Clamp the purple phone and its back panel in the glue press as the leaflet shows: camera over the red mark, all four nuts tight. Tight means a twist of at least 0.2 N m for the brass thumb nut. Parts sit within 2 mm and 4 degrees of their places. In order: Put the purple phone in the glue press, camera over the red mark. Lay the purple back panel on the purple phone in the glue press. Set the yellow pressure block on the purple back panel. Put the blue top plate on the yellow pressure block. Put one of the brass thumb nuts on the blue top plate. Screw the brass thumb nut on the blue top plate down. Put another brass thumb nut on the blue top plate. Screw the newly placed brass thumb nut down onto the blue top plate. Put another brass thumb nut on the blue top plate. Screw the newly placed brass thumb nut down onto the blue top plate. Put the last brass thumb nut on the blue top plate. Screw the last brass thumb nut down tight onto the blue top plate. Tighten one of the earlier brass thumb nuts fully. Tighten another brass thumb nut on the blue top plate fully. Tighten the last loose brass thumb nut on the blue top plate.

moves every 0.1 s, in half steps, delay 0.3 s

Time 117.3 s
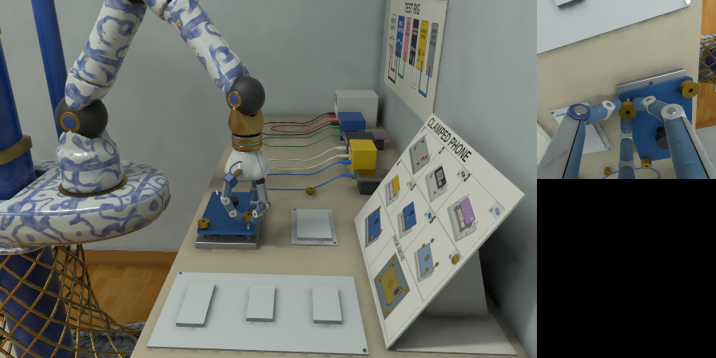C523 R490608458501600501432500573020t500483646i516509646m484509646e435494490

R500510500e501504488
R499512502e502504491
R498514503e502504491
hold
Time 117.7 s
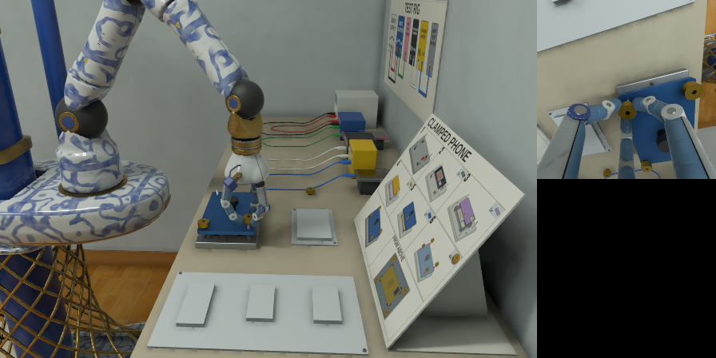C523 R490609458502600501432500573019t500483646i516509646m484509646e435494487

hold
hold
R499504502
R499500502i491496496
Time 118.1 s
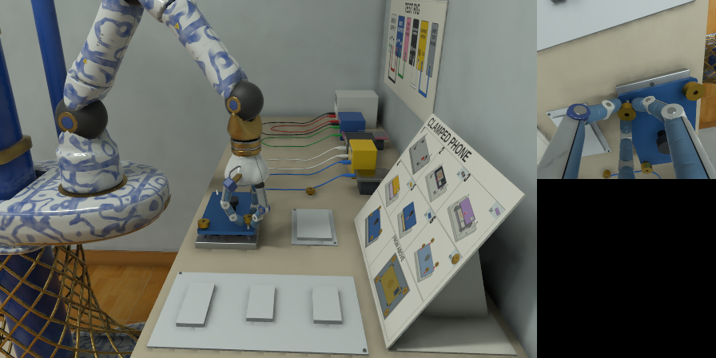C523 R490610459502600501432501573020t500483646i515508645m483509646e435494487

R500498500
R500496500
R501496498
hold
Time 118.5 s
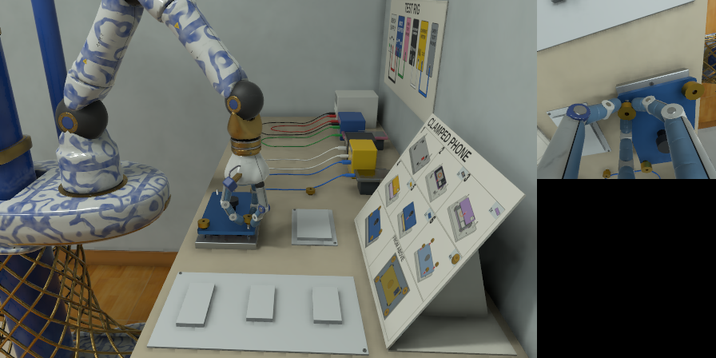C523 R489609459501600501432500573020t500483646i516508645m484509646e434494487

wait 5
R498498499
R500496497
R500498497
R500502500
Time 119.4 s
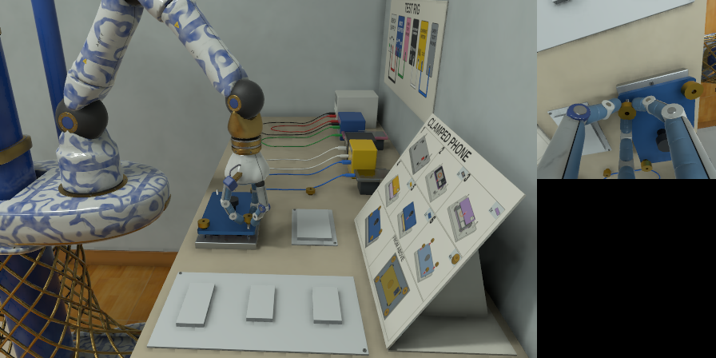C523 R490609458501600501432500573020t500483646i516508645m484509646e434494487

R500504500
R500504500
R500506500
R500508500
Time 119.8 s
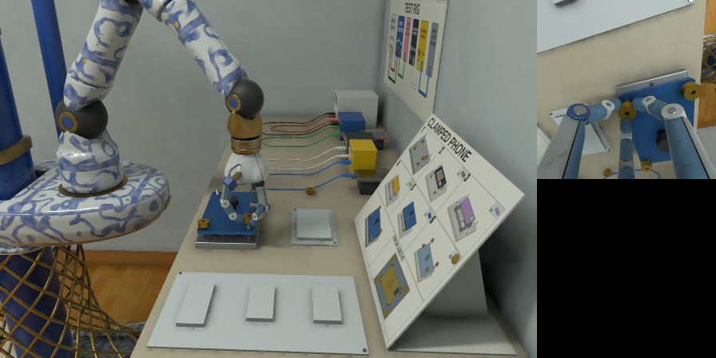C523 R490609458501600501432500573020t500483646i516508645m484509646e434494486

R500508500
R500508500
hold
hold
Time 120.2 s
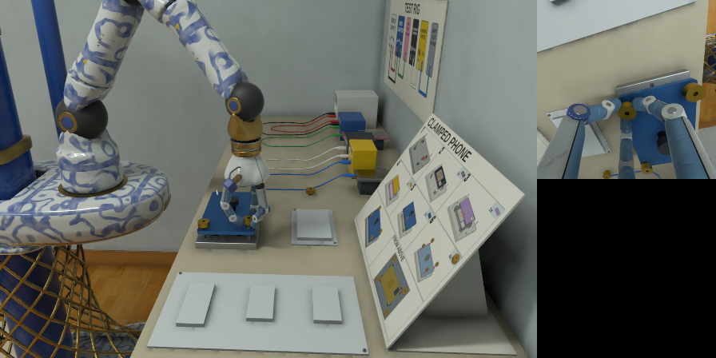C523 R489611458501600501432500573020t500483646i516508645m484509646e435495486

hold
R499500502500548500500
R498500503499596502500
R498500503500612503500i489497496
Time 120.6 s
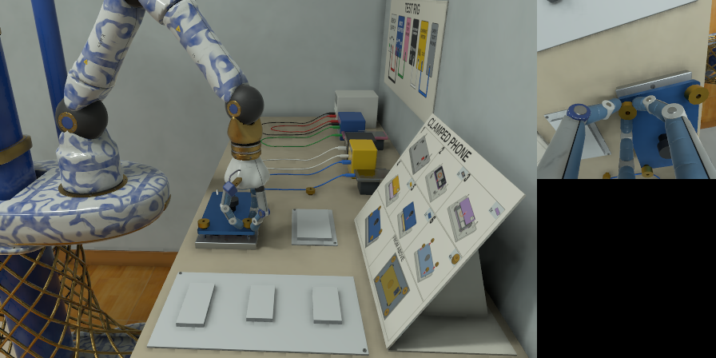C523 R489612458501600501432500573020t500483646i517509646m484509646e436495486

R499500502502616501500
R499500502502616501500e516506532
R500500503500614503500
R500500503500614503500
